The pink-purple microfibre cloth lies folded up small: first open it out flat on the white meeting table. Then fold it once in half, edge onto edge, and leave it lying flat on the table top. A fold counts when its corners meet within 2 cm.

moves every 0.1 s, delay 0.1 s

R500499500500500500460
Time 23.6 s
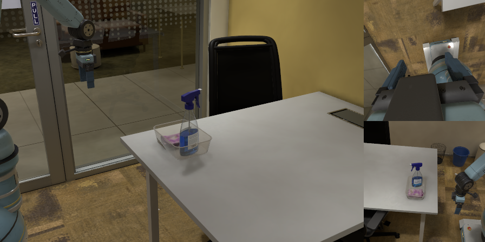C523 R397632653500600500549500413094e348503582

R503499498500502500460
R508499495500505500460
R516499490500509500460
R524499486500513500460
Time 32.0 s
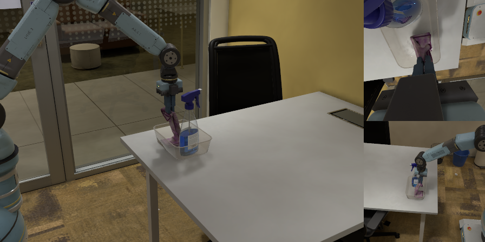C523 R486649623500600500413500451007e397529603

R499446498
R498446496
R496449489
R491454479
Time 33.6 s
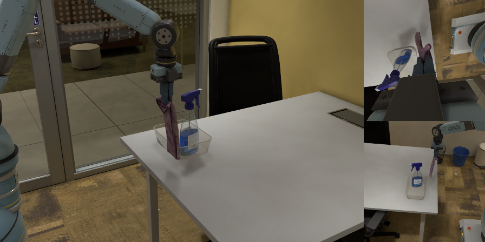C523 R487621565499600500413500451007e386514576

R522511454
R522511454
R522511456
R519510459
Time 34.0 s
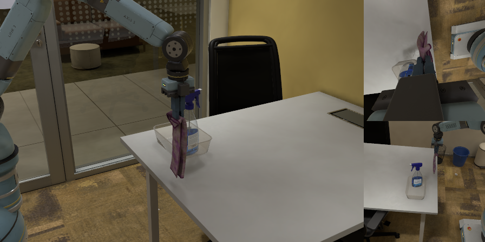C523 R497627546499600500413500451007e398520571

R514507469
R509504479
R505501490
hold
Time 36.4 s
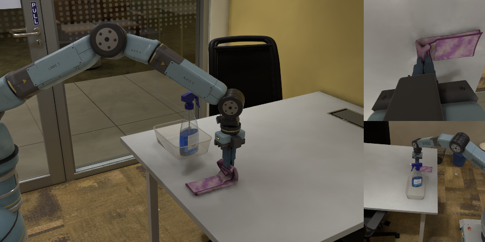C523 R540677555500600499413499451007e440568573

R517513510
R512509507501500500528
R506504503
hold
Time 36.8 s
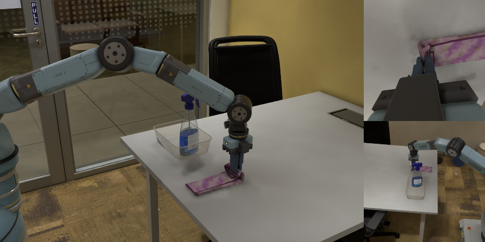C523 R547683559499600500413499451013e446580573

hold
R500498500
hold
hold
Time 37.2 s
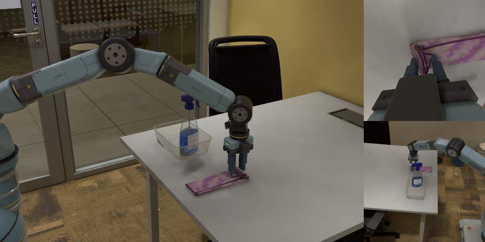C523 R547683559500600500413500451035e446581572

hold
R499498500500500500537
hold
hold
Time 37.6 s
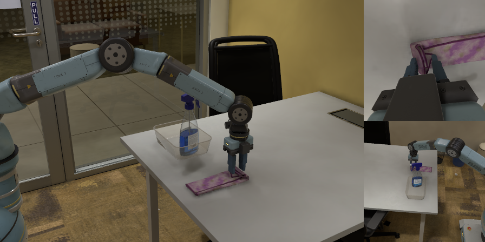C523 R547683559500600500413500451035e446580573

hold
hold
hold
hold
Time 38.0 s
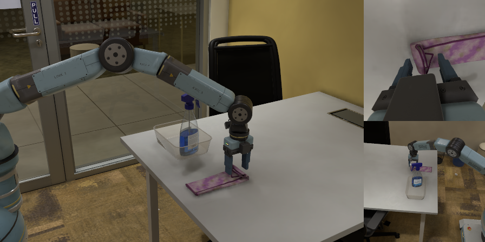C523 R547683559500600500413500451067e446580573

hold
R500500499
R500506500
R502511501500500499500
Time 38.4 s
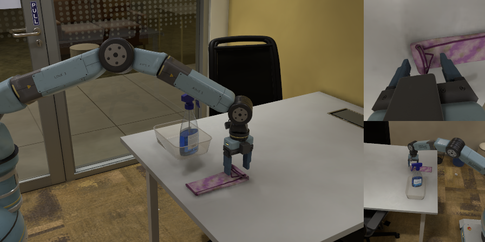C523 R547683559500600500413500451072e446581572

R509510506500500497500
R518504510500500494500
R526498515500500492500
R531495517501500491500
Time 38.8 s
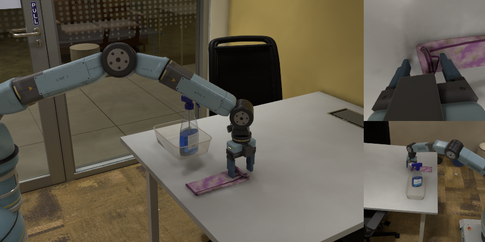C523 R553687562505600500413505451072e447585573

R532495518501500490500
R530491516500500490500
R524481513500500493500
R514470507500500496460
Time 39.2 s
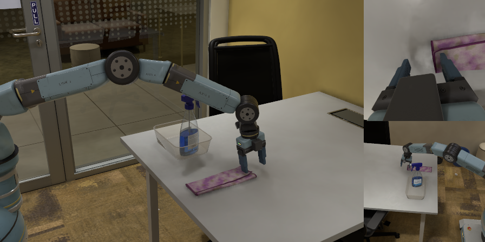C523 R566684570518598501415516451072e449592575

R500461498500499498460
R487460491500496501460
R475469484499491503465
R467482480499486504500
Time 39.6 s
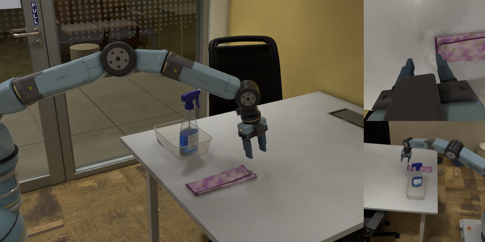C523 R565670568519598501417517447049e447584574

R462488477499483504500
R460490474498483504500
R460491475498484504500
R460491474498484505500
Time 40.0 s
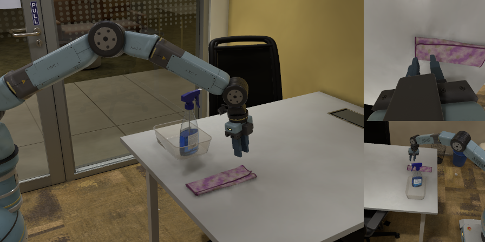C523 R549665558513599503431511428027e440566570

R460491474498484505500
R459491475498484504500
R459490474498483504500
R460490475498483504500e482476489
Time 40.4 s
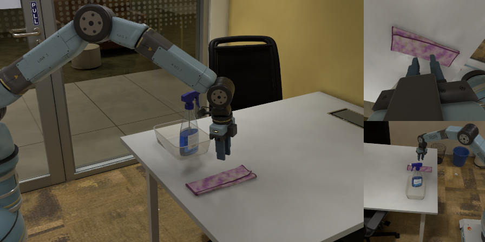C523 R532662547507600502450505414027e432553564

R462492475498485504500
R466493479498487504500
R475494483499490504500
R484495490499493502500
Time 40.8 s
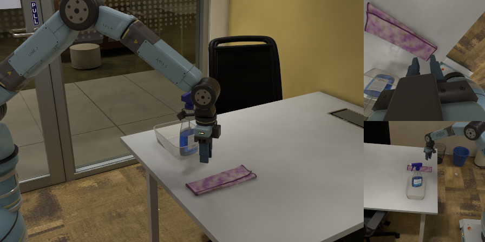C523 R516659537501600500471501404027e424541558

R492497495
hold
hold
hold
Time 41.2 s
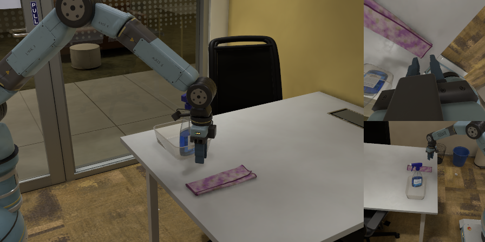C523 R514659536500600500473500404027e422540557

R499508500
R498518500
R496532500
R495542500
R496545500
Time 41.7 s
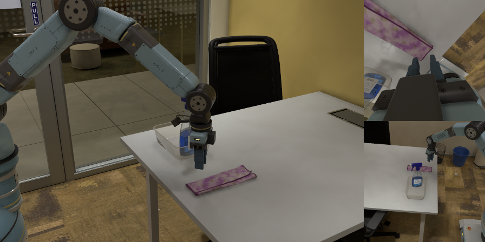C523 R513666536500600500473500404027e425543557

R497539500500500500500
R497530499
R498523500
R499515500
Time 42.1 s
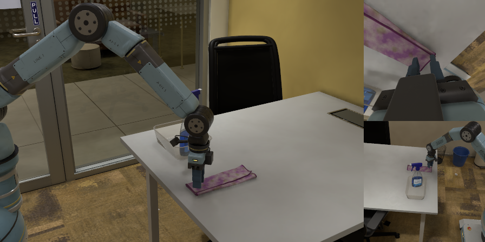C523 R512685536500600500473500404027e432552556

R500510500
hold
R500501500500500500497
R499501500500500500493
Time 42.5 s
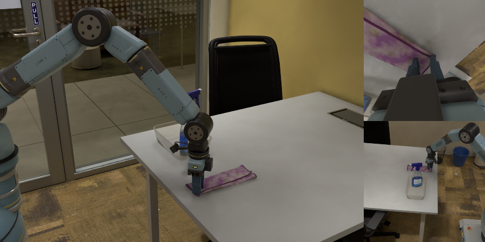C523 R512688536500600500473500404027e433554556

hold
hold
hold
R499501500500500501493
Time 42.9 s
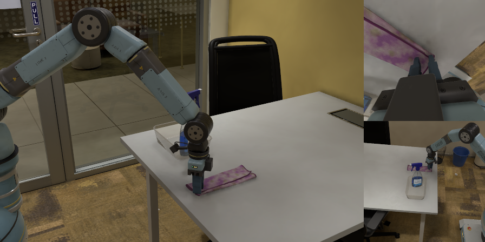C523 R512688536500600500473500404021e433554556

hold
hold
hold
R499501500500500500495
hold
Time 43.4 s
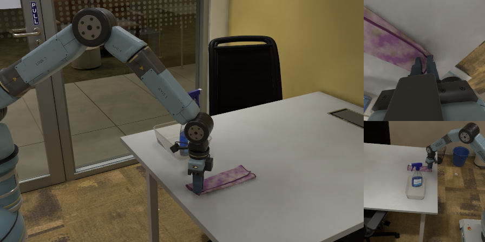C523 R512688536500600500473500404014e433554556

hold
hold
R499501499500500500495
R499501499500500500495
